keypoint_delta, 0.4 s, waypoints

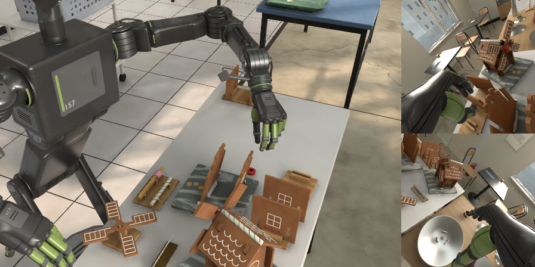R -302 673 518, -1 100 0, 99 1 -14, 96, tips 15 -12 123, 21 106 124, 4 106 125, -13 107 122, -28 104 102. L 165 729 934, -4 98 -19, -36 16 92, 26, tips 15 -27 124, 24 -67 125, 6 -67 125, -10 -40 66, -22 -39 59. Base. Camera 954, 0 60 80, 100 0 0

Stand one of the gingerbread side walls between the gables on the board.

R500500500t500500500i500500500m500500500r500500500l500500500 L522520460550500523512503508t500500500i499500499m500500500r500500500l500500499
